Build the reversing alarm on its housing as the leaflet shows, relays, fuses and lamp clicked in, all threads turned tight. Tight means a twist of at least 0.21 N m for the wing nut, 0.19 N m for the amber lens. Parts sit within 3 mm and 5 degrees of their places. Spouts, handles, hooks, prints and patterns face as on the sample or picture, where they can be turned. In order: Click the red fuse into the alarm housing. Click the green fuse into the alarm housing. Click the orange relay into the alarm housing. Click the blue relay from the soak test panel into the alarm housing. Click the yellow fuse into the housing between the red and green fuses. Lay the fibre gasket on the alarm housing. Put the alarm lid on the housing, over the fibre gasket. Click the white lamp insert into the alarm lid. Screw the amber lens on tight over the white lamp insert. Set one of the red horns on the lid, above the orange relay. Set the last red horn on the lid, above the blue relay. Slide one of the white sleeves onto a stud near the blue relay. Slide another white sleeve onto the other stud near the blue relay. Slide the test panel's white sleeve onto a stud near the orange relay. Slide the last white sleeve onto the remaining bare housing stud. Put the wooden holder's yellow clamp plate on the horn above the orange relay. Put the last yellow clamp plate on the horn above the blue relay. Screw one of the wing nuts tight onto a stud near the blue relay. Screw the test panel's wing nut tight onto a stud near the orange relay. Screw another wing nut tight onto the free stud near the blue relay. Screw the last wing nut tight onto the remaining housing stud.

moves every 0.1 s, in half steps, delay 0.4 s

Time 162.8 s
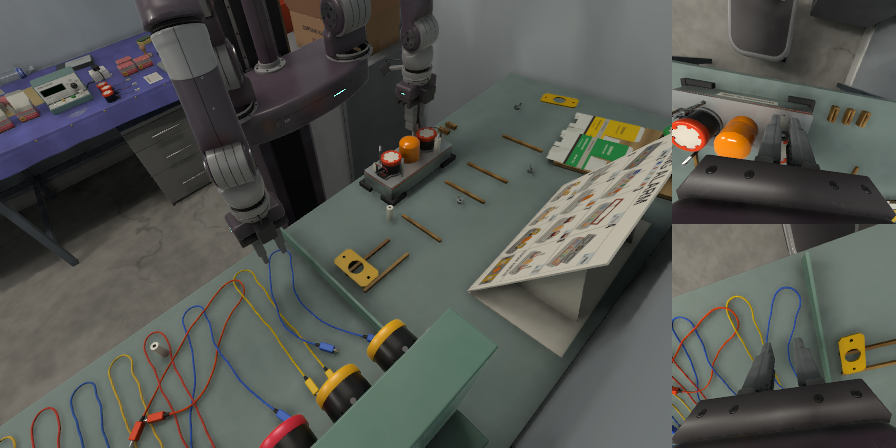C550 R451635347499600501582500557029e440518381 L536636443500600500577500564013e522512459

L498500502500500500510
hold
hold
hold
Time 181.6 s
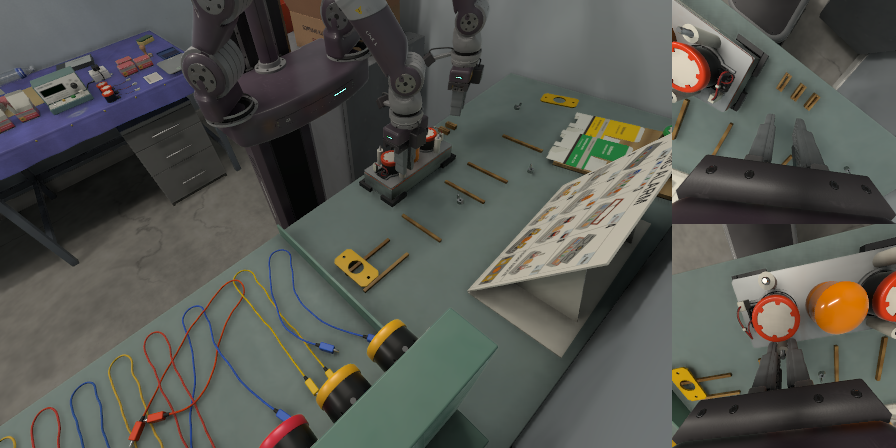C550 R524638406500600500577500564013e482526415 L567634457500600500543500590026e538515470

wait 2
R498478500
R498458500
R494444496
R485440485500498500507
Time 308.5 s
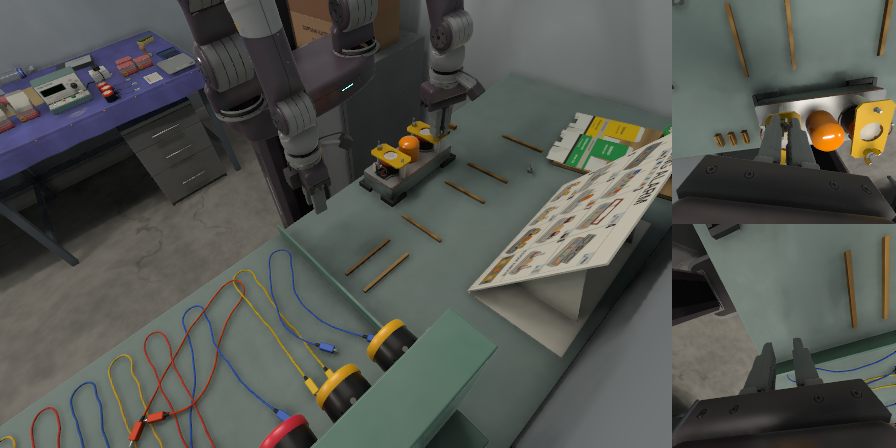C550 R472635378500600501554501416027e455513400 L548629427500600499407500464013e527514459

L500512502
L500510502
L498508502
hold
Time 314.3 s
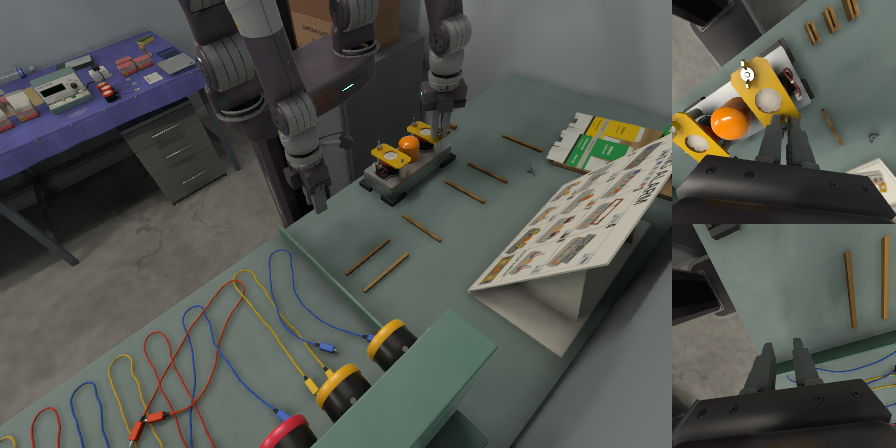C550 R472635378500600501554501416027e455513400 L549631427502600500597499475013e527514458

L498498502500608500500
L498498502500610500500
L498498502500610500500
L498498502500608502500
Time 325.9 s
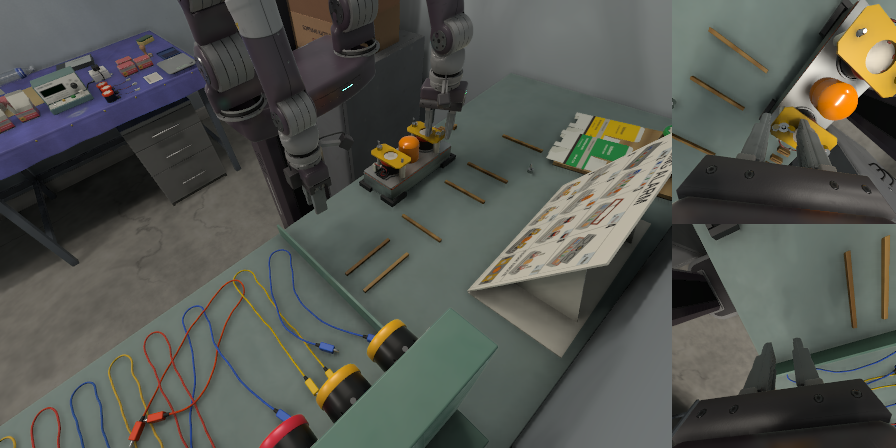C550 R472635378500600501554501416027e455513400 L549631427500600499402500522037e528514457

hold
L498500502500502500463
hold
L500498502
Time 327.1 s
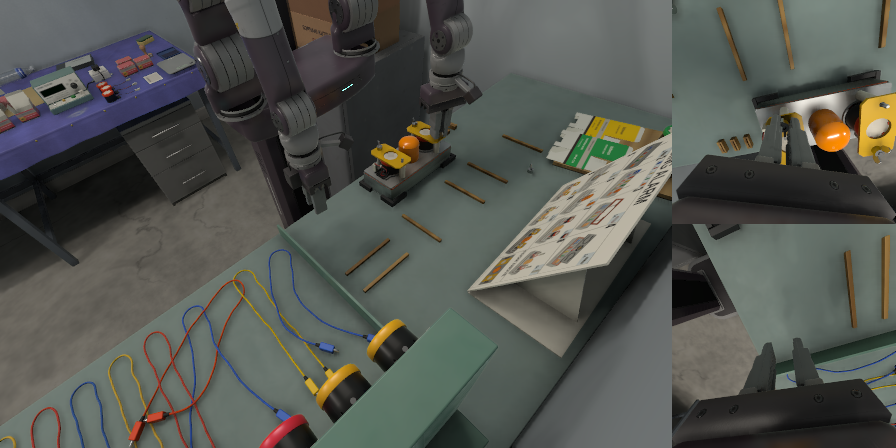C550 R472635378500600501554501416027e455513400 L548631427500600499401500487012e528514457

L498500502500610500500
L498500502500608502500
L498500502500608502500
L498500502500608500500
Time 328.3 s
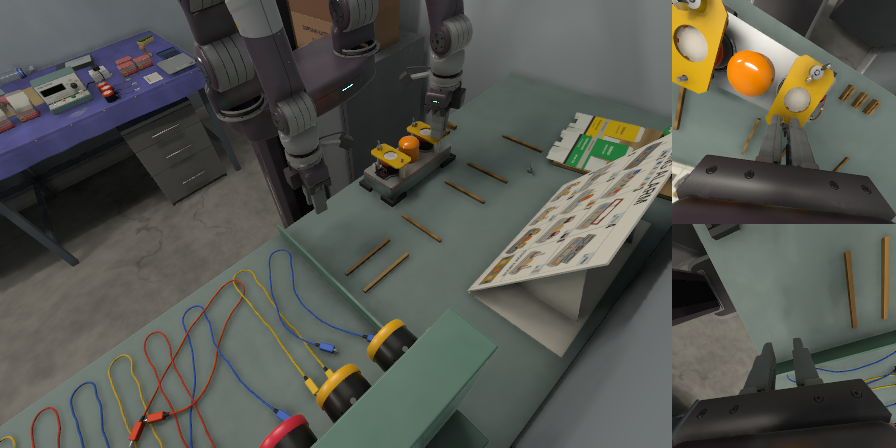C550 R472635378500600501554501416027e455513400 L548631427500600501570499571012e527514457

L498500502500608500500
L498500502502608500500
L498500502502608500500
L498500502500608500500
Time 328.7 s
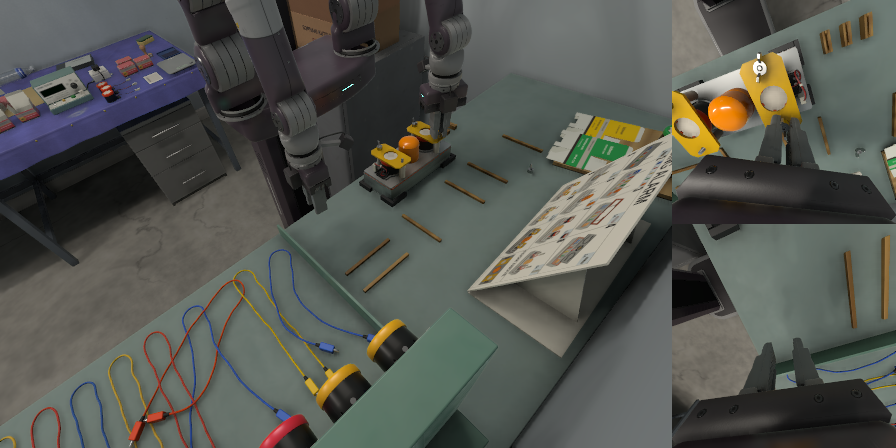C550 R472635378500600501554501416027e455513400 L548631427501600500600499496012e527514457

L498500502500608500500
L498500502500608500500
L498500502500608500500
L498500502500608500500
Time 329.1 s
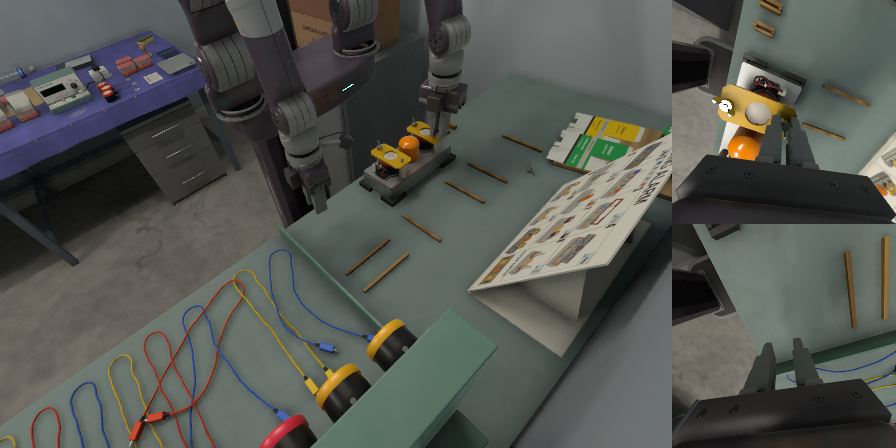C550 R472635378500600501554501416027e455513400 L549631427502600500565499424012e527514457

L498500502500608500500
L498500502500600500500
L498500502500562500500
L498500502500522500500
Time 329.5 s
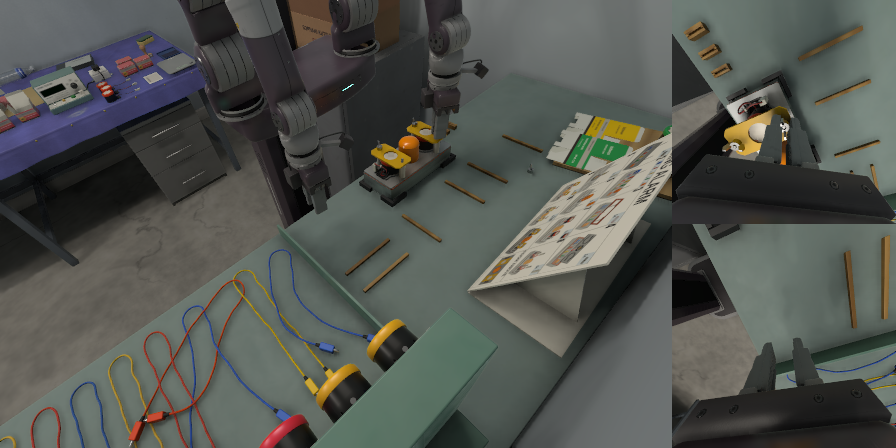C550 R472635378500600501554501416027e455513400 L549631427501600499488499401012e527514457

hold
hold
L498500502500500500525
hold
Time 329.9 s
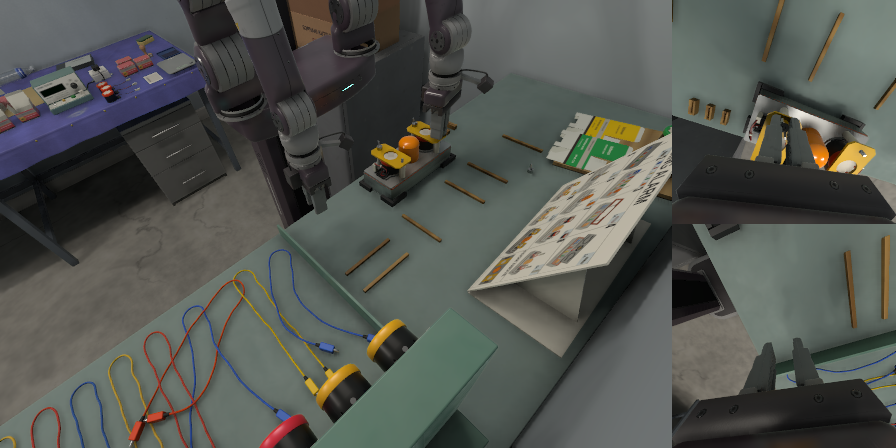C550 R472635378500600501554501416027e455513400 L549631427501600498435499424012e527514457

hold
L500498500500498500500
L500498502500492500500
L500498502500454500500
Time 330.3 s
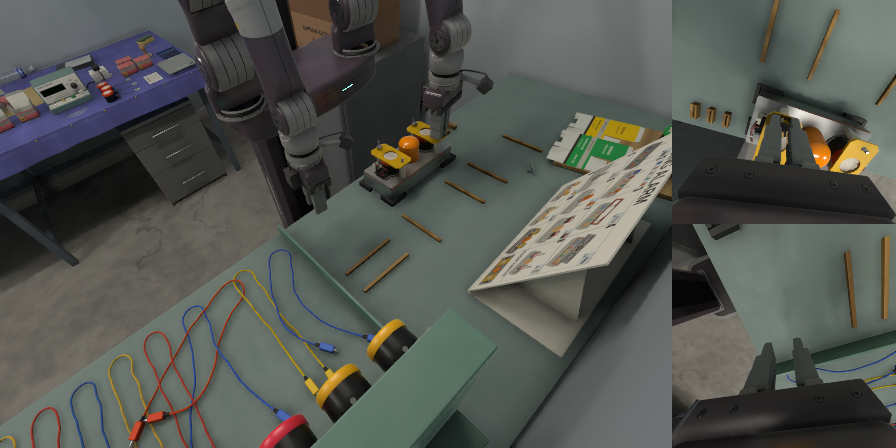C550 R472635378500600501554501416027e455513400 L548631427501600499434499425038e527514457

L500496502500414500500
L498496502500396500500
L498498502500392500500
L498500502500392500500
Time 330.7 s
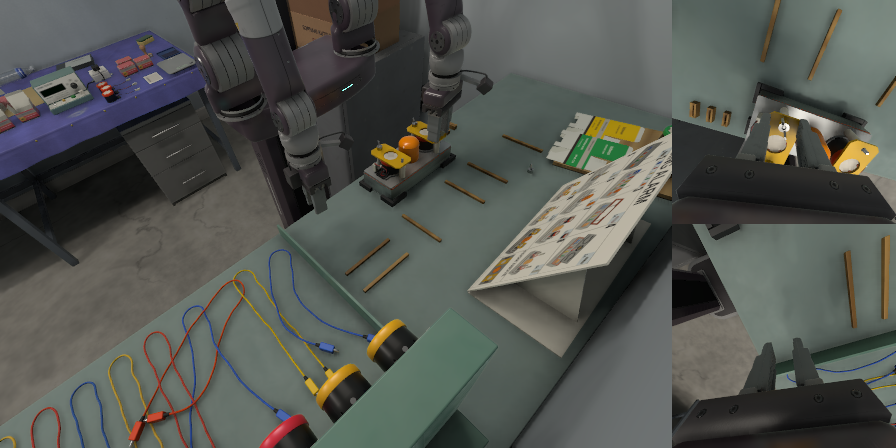C550 R472635378500600501554501416027e455513400 L549631427501600499440499420037e528514457

L498500502500392500500
L498498502500392500500
L500498502500392500500
L500498502500392500500
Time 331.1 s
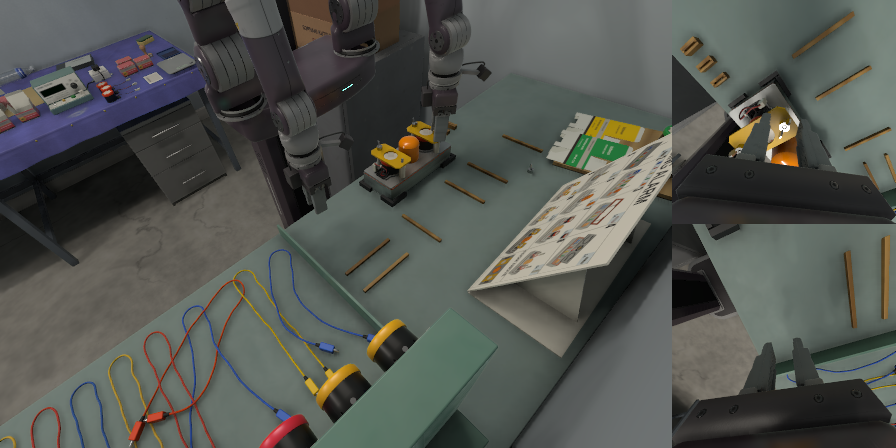C550 R472635378500600501554501416027e455513400 L548631427501600499515499401037e527514457

L498498502500392500500
L498498500500394500500
L498500500500392500500
L498500502500390500500
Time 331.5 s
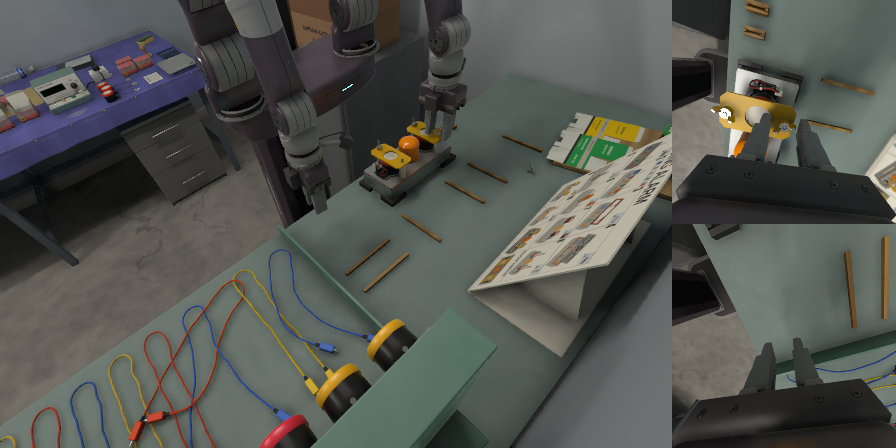C550 R472635378500600501554501416027e455513400 L549631427501600500583499444037e527514457

L498498502500392500500
L498498500500394500500
L500498500500394500500
L500498502500392500500
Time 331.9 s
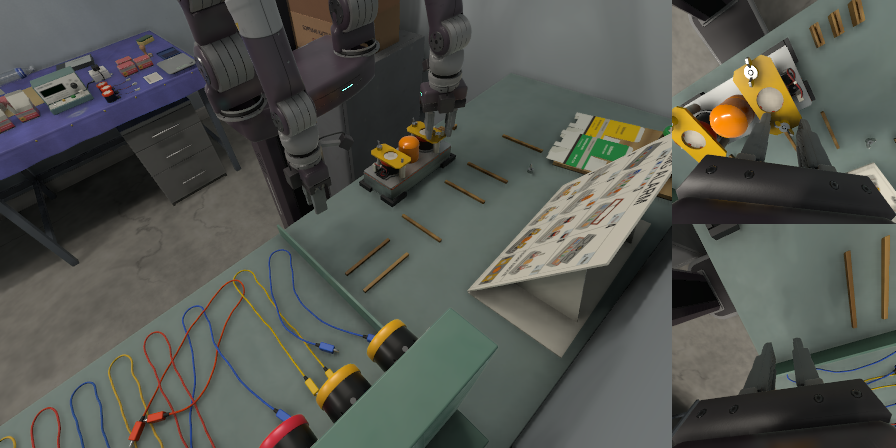C550 R472635378500600501554501416027e455513400 L548631427501600501597499523037e527514457

L498498502500392500500
L498498502500392500500
L500498500500392500500
L500500500500392500500
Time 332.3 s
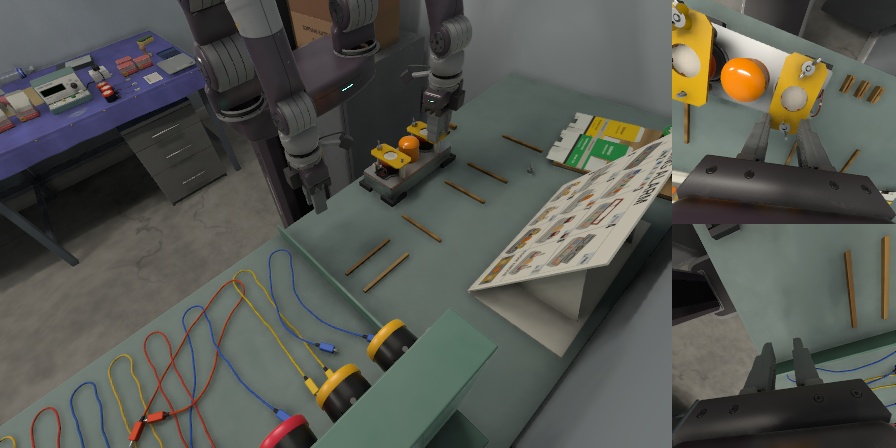C550 R472635378500600501554501416027e455513400 L548631427500600501549499587037e527515457

L500500502500392498500
L500498502500392498500
L498498502498394500500
L498498502498392500500
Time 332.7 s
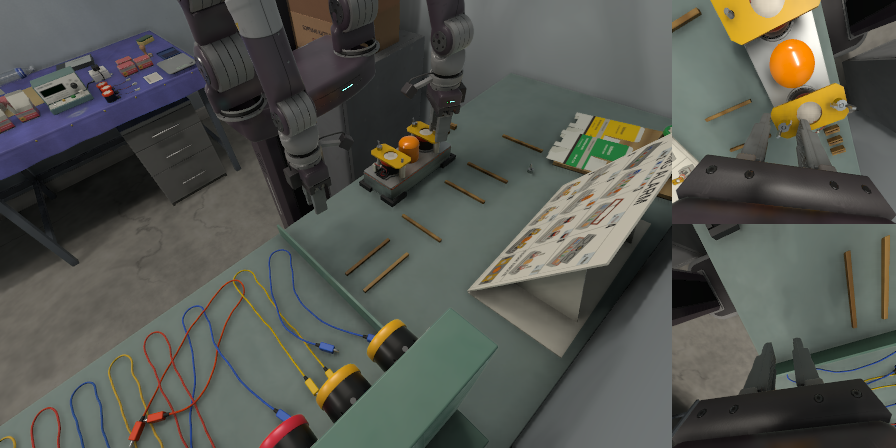C550 R472635378500600501554501416027e455513400 L548631427499600501469499595037e528515457

L500498502500392500500
L500498500500392500500
L500500502500400500500
L498498502500438500500
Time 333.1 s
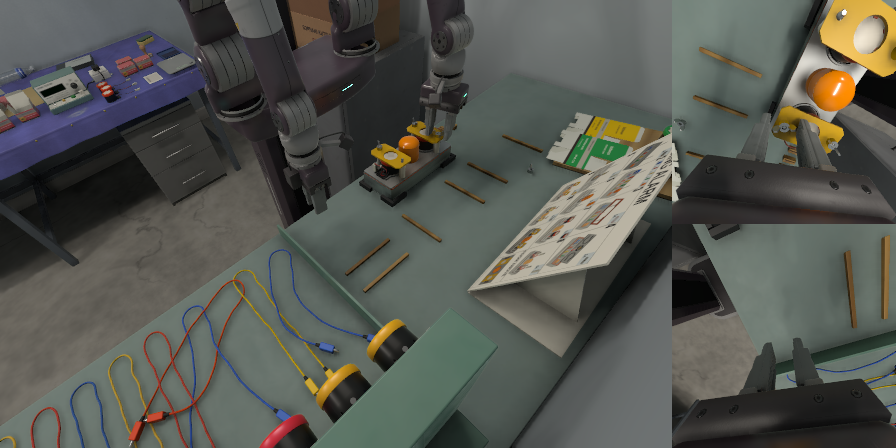C550 R472635378500600501554501416027e455513400 L548631427499600499409500542037e528514457

L498498502500478500500
hold
L500498502500502498463
hold
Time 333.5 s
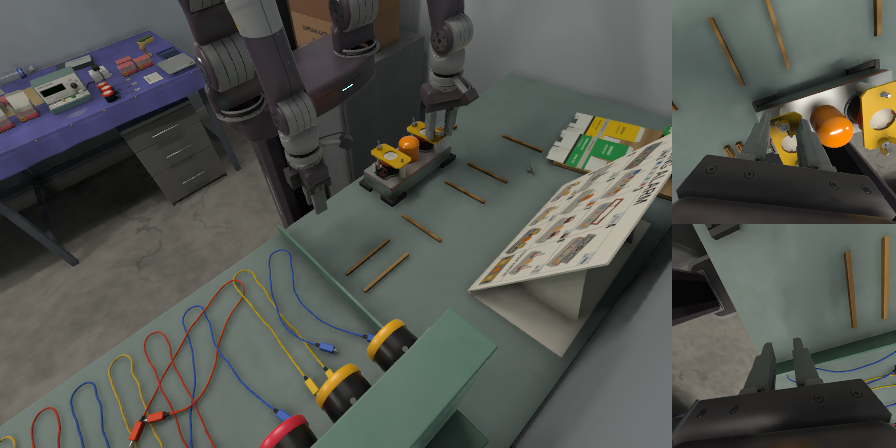C550 R472635378500600501554501416027e455513400 L549631427500600499405499468037e528514457

L498498502500500500500
L498500502
L498500502500508500500
L498500502500546500500
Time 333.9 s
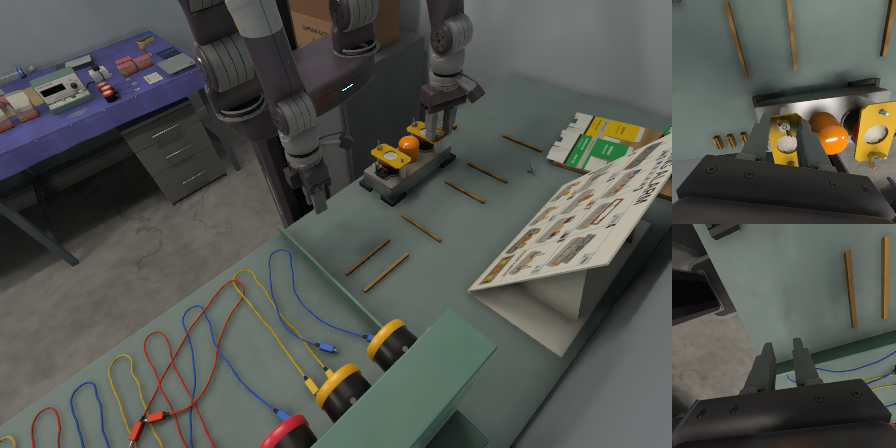C550 R472635378500600501554501416027e455513400 L549631427500600498407500464024e528514457

L498502502500586500500
L498502502500604500500
L498502500500610500500
L498502500500610500500
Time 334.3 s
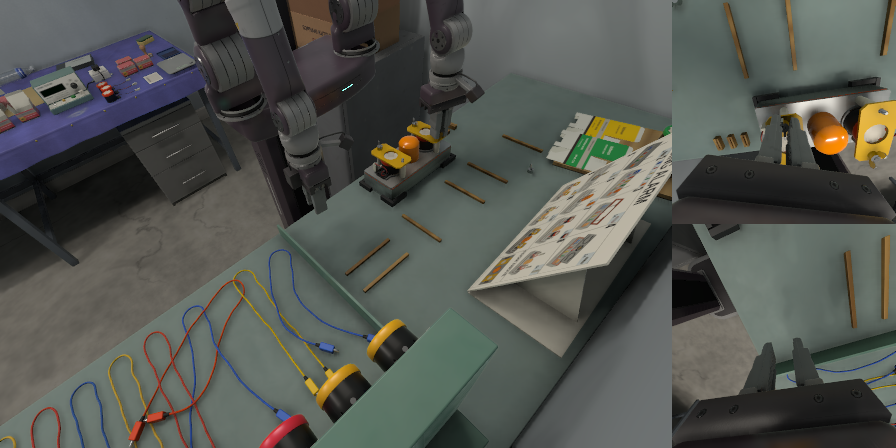C550 R472635378500600501554501416027e455513400 L549631427500600499404500471012e528514457

L498502500500608500500
L498502500500608500500
L498502500500608500500
L498502500500610500500
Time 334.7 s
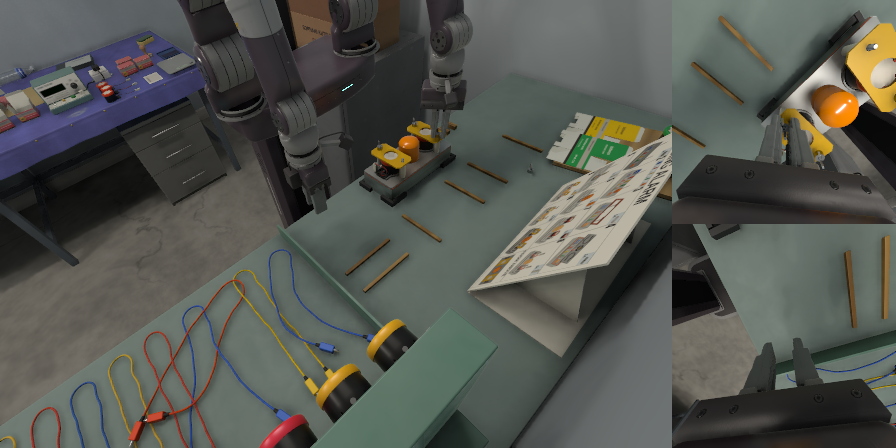C550 R472635378500600501554501416027e455513400 L548631427500600499412500547012e528514457

L498502500500610500500
L498502500500608500500
L498502500500608500500
L498502500500610500500
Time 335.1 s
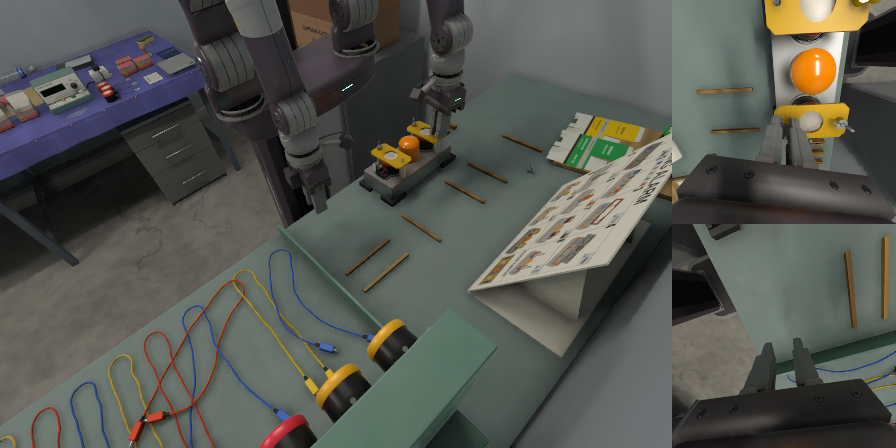C550 R472635378500600501554501416027e455513400 L548631427499600500474500597012e528514457

L498502500500610500500
L498502500500610500500
L498502500500608500500
L498502500500608500500
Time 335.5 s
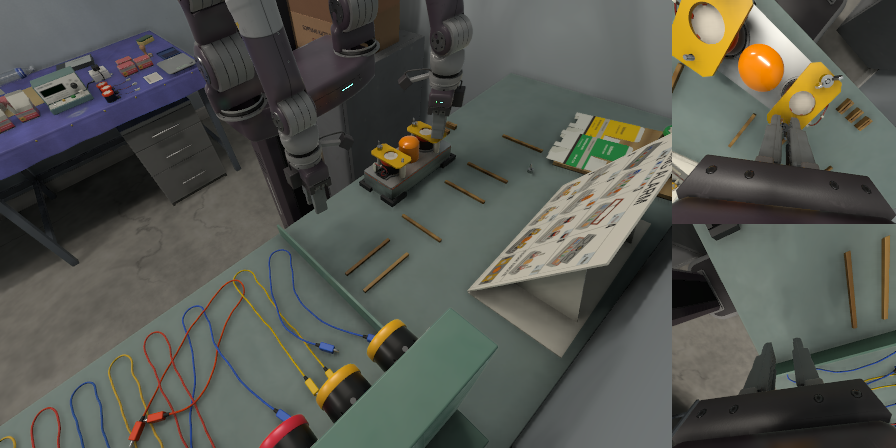C550 R472635378500600501554501416027e455513400 L548631427500600501554499584012e527514457

L498502500500608500500
L498502500500608500500
L498502500500608500500
L498502500500608500500
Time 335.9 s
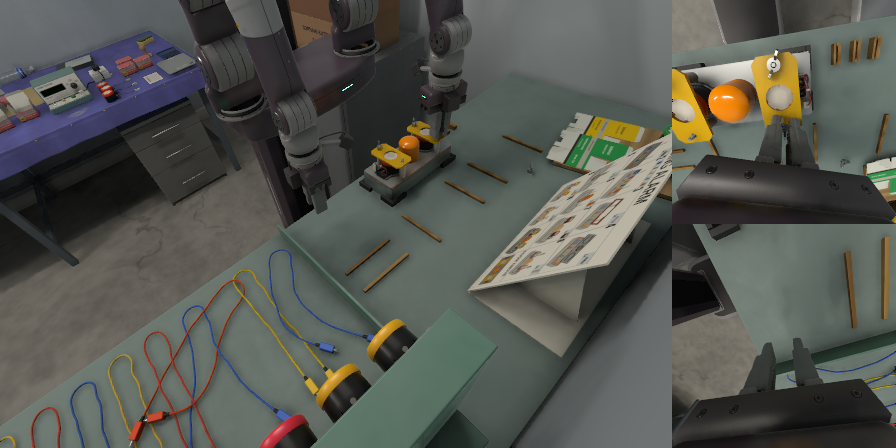C550 R472635378500600501554501416027e455513400 L549631427501600500599499517012e527514457

L498502500500610500500
L498502500500610500500
L498502500500608500500
L496502500500608500500
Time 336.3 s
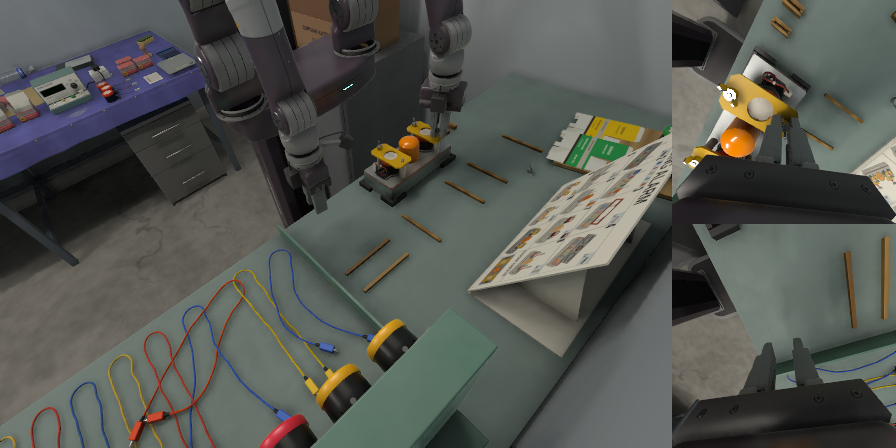C550 R472635378500600501554501416027e455513400 L549631427501600500579499439012e527514457

L496502500500608500500
L496502500500610500500
L498502500500600500500
L498502502500562500500
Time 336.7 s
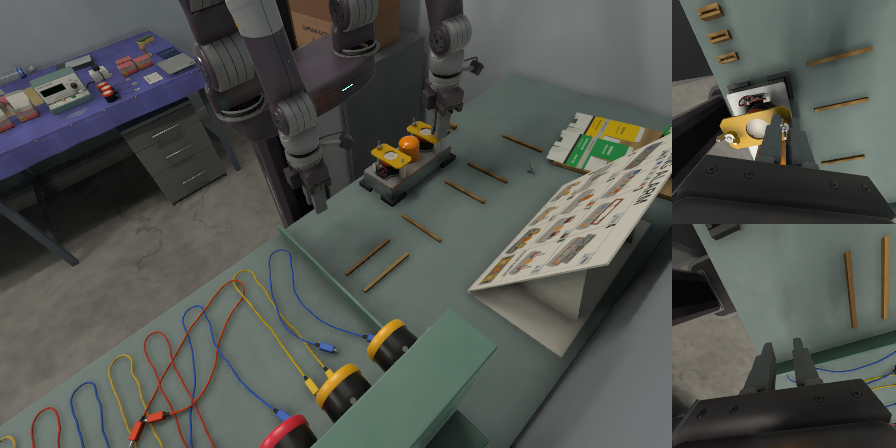C550 R472635378500600501554501416027e455513400 L549631427501600499509499400012e527514457

L498502502500522500500
hold
hold
L498502502500498500525
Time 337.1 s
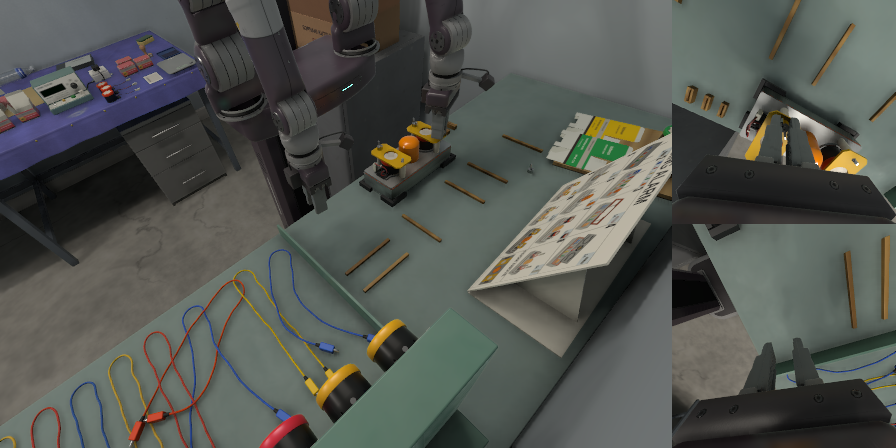C550 R472635378500600501554501416027e455513400 L549631427501600499438500422012e528514457

hold
hold
hold
L498498502500492500500
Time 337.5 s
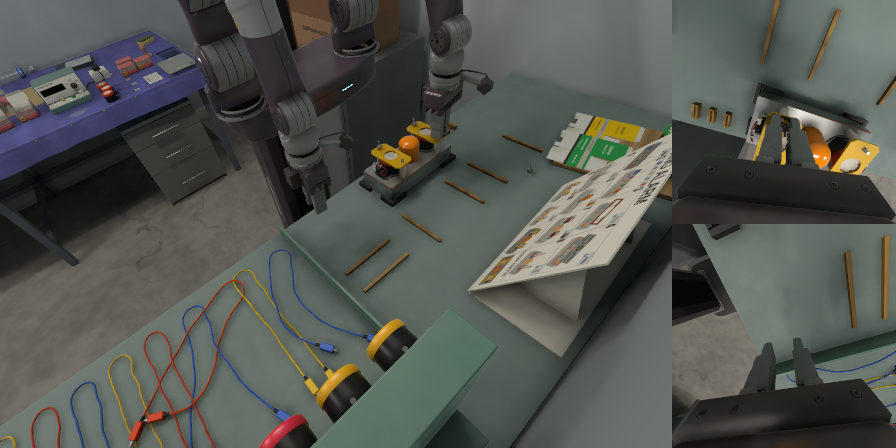C550 R472635378500600501554501416027e455513400 L549631427501600499434500425015e528514457

L498496502500454500500
L500496502500414500500
L500498502500396500500
L498498502500392500500
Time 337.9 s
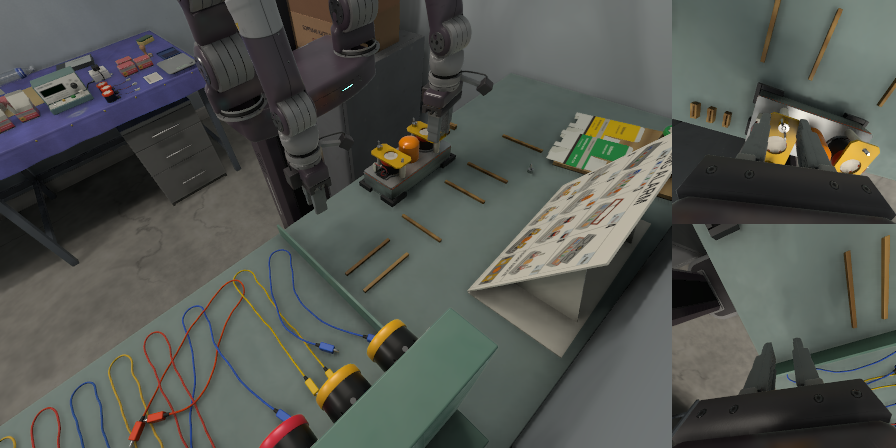C550 R472635378500600501554501416027e455513400 L549632427501600499436500424037e528514457

L498498502500392500500
L498500502500392500500
L498500502500392498500
L498498502500392498500
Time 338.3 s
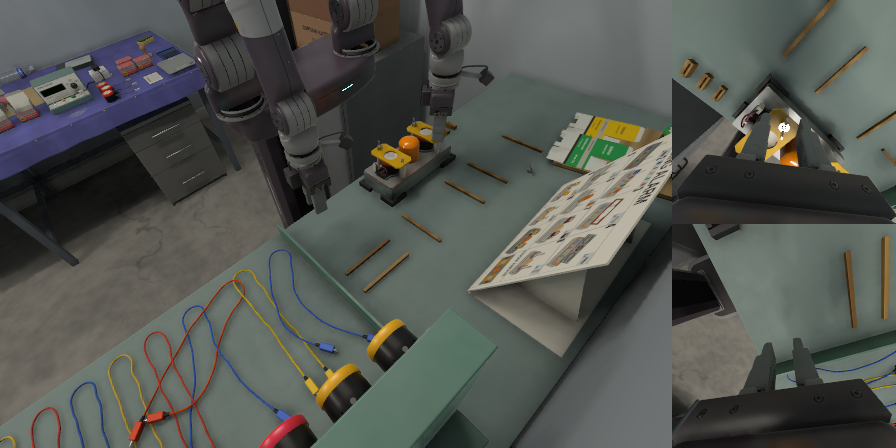C550 R472635378500600501554501416027e455513400 L549631427501600500494500400037e527514457

L498498500500392500500
L498498500500392500500
L498498502500392500500
L498500502500392500500
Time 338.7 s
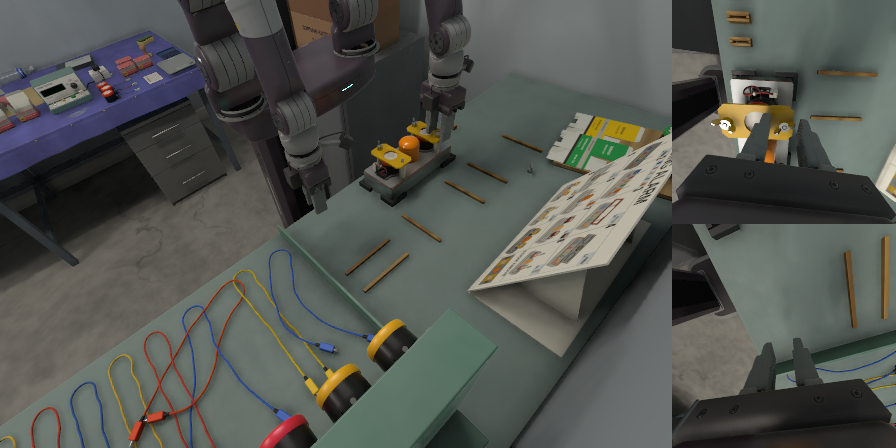C550 R472635378500600501554501416027e455513400 L548631427502600500570499428037e527514457

L500500502500392500500
L500498500500392500500
L498498500500392500500
L498498502500392500500
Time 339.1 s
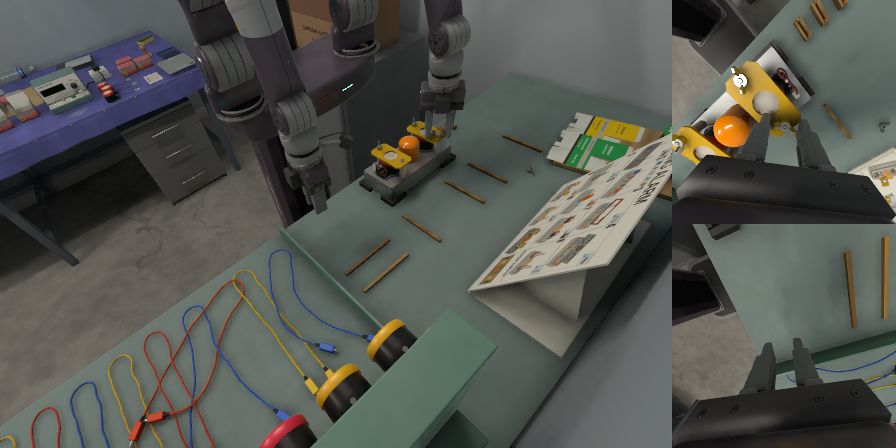C550 R472635378500600501554501416027e455513400 L548631427501600501600499502037e527515457

L500498502500392500500
L500498500500392500500
L498500500500392498500
L498500502500392498500
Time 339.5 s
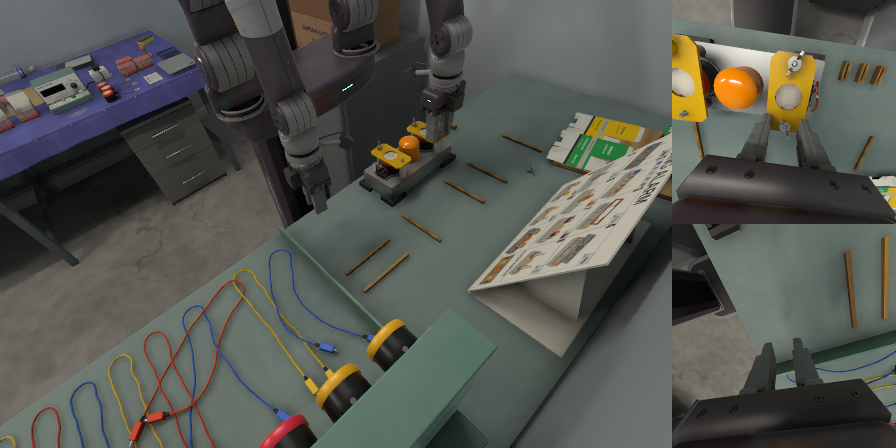C550 R472635378500600501554501416027e455513400 L548631427500600501566499575037e528515457

L498498502498392500500
L500498502498392500500
L500498502500392500500
L500498500500392500500
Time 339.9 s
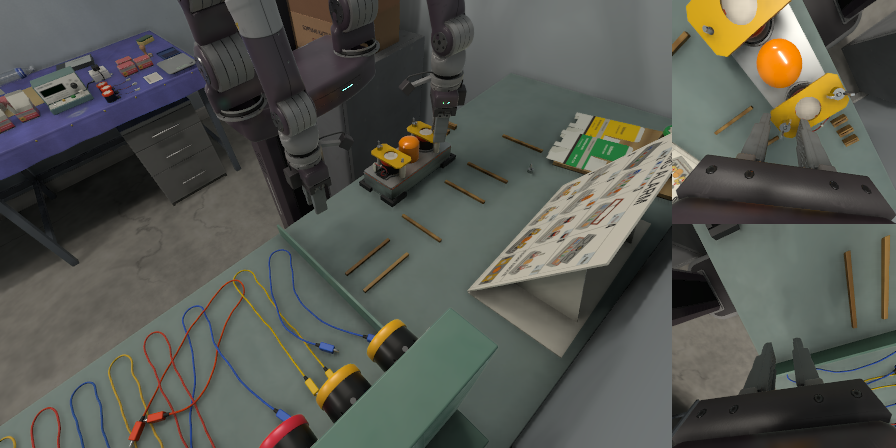C550 R472635378500600501554501416027e455513400 L548631427500600501489499599037e528515457

L500498500500392500500
L500500502500392500500
L498500502500392498500
L498498502500400498500
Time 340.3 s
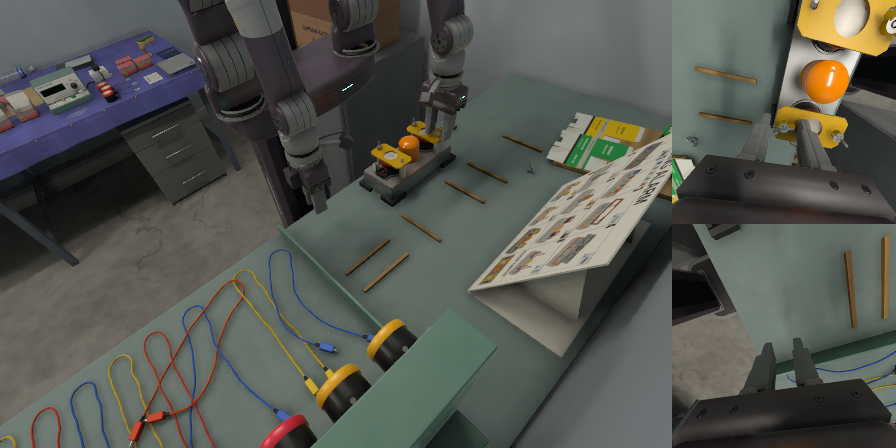C550 R472635378500600501554501416027e455513400 L548631427499600499419500559037e528515457

L498498502500440500500
L500498502500480500500
hold
L500498502500500500463
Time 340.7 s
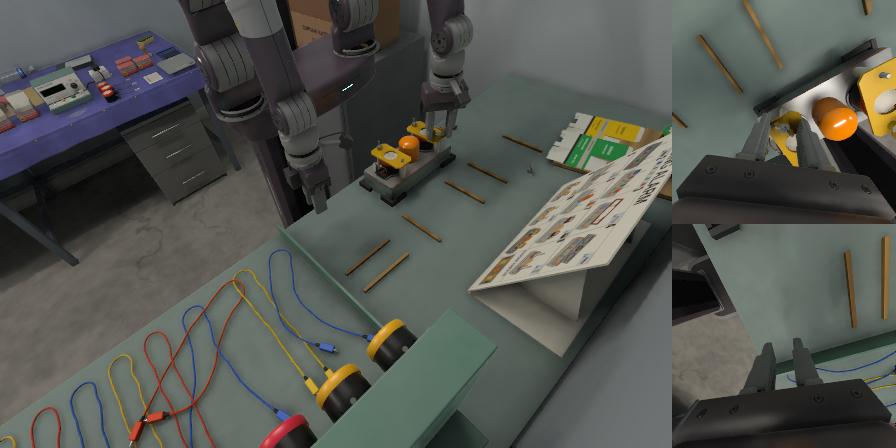C550 R472635378500600501554501416027e455513400 L548631427500600499402500481037e528514457

hold
hold
hold
L498498502500508500500
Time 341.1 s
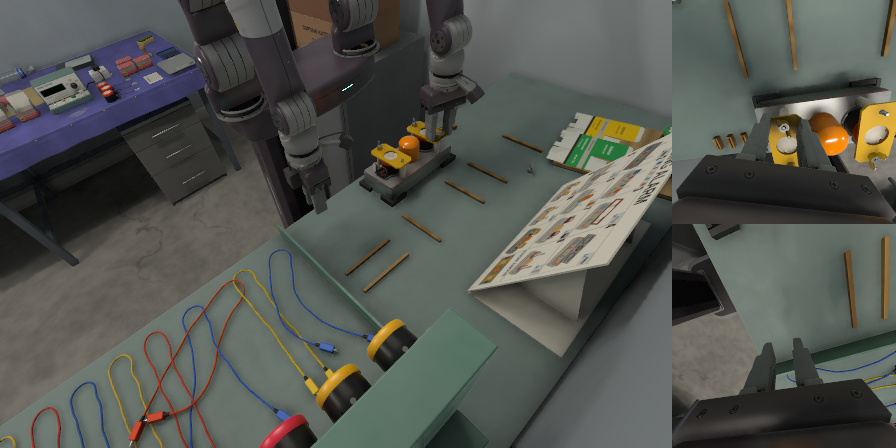C550 R472635378500600501554501416027e455513400 L549631427500600499407500464037e528514457

L498500502500544500500
L498500502500580500500
L498500502500598500500
L498500502500602500500
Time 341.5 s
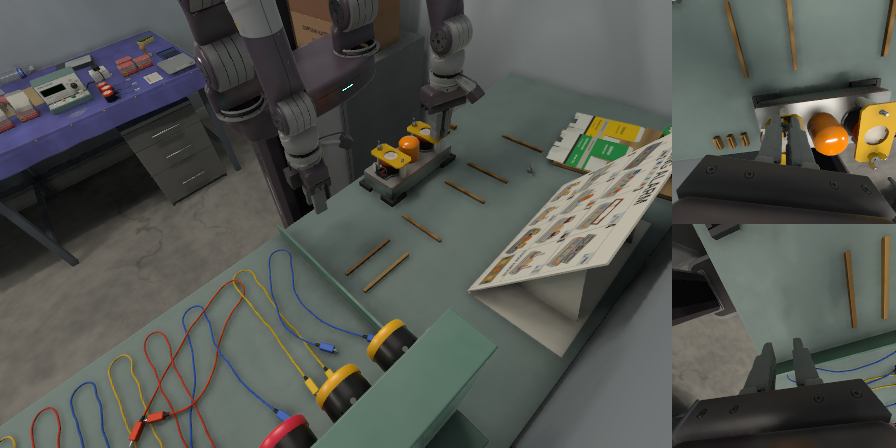C550 R472635378500600501554501416027e455513400 L549631427500600499407500464012e528514457

L498500502500602500500
L498500502500600500500
L498500500500600500500
L498500500500602500500
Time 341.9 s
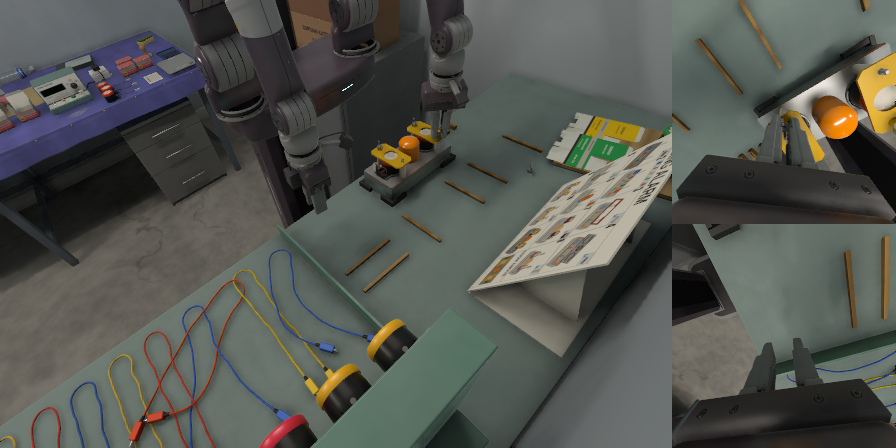C550 R472635378500600501554501416027e455513400 L549631427500600499403500524012e528514457

L498500500500600500500
L498500500500600500500
L498500500500602500500
L498500500500602500500
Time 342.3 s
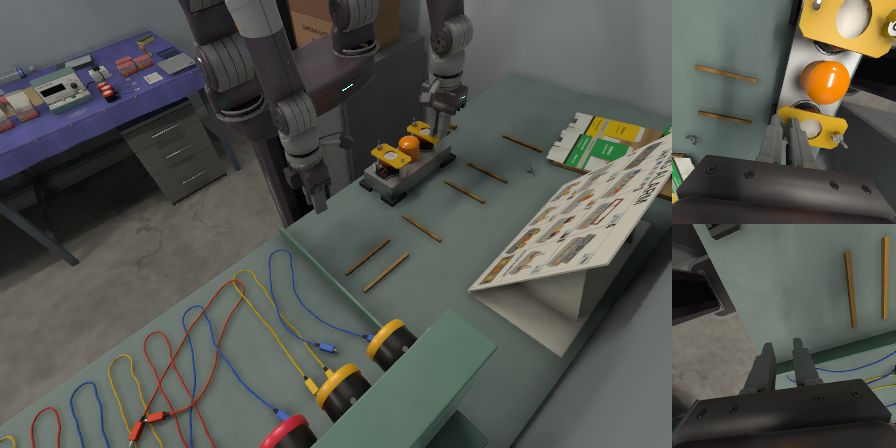C550 R472635378500600501554501416027e455513400 L548631427499600500447500585012e528515457

L498500500500600500500
L498500500500600502500
L498500500500600502500
L498500500500602500500
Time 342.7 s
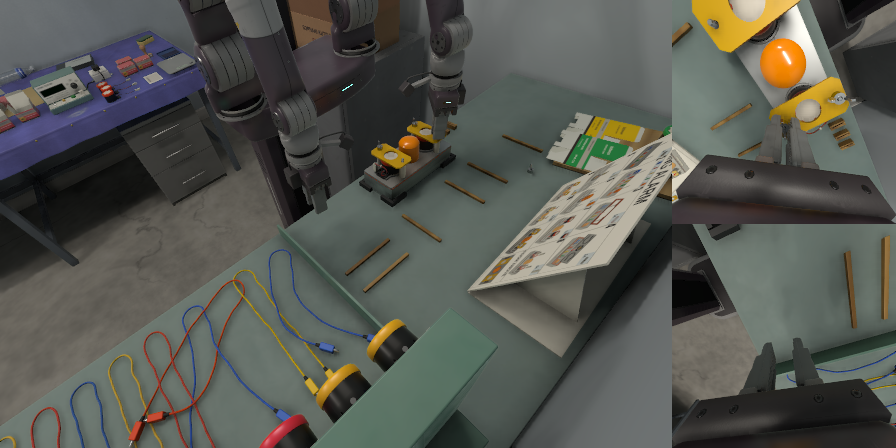C550 R472635378500600501554501416027e455513400 L548631427500600501521499598012e528515457

L498500500500600500500
L498500500500600500500
L498500500500602500500
L498500500500602500500
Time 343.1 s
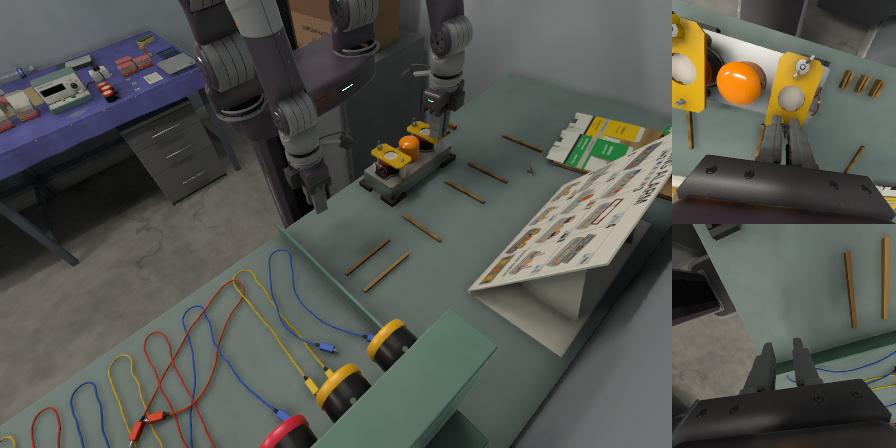C550 R472635378500600501554501416027e455513400 L548631427500600501583499555012e528515457

L498500500500602500500
L498500500500604500500
L498500500498604500500
L498500500498596502500
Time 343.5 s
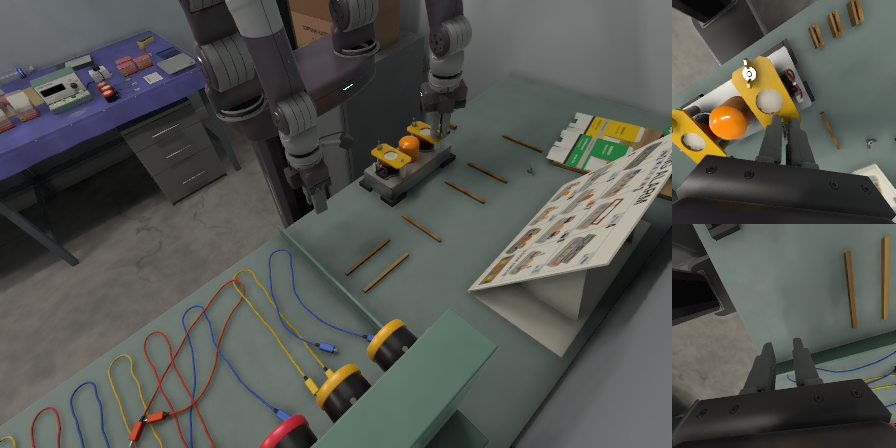C550 R472635378500600501554501416027e455513400 L549631427501600501598499482013e527515457

L496500500500560500500
L496500502500524500500
hold
hold
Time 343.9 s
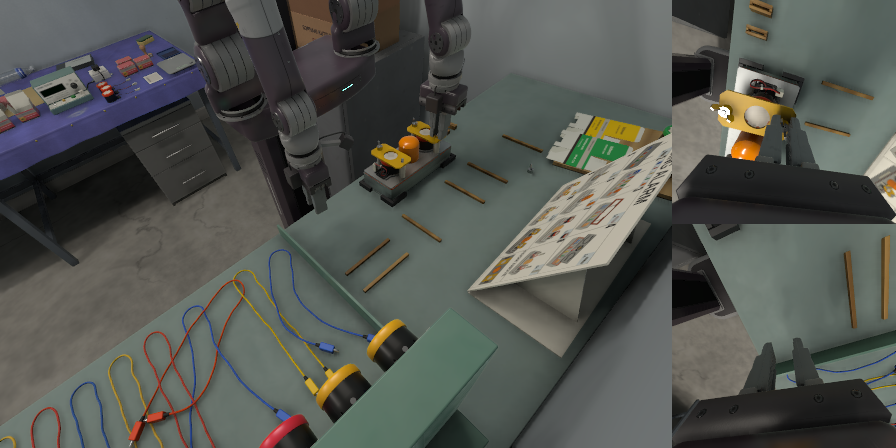C550 R472635378500600501554501416027e455513400 L549631427502600500559499419013e528514457

L496500504500504500514
hold
hold
hold
